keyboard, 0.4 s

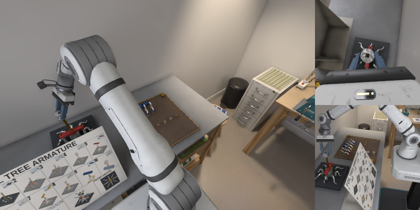R -464 553 475, -35 85 -40, -76 0 65, 41. Base. Camera 781, 0 72 69, 100 0 0

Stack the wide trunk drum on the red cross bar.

> d1 f39 x4
